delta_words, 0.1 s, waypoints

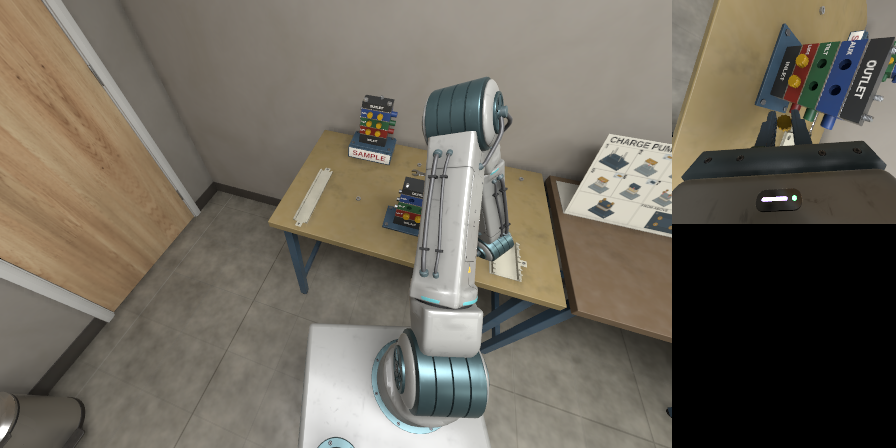R 339 683 489, -13 70 70, -22 -71 67, 21. Base. Camera 808, 0 80 59, 100 0 0

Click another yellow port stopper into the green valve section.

R left 50 up 10 tipaway 5 ccw 11 tipright 13 close 21 B500500500
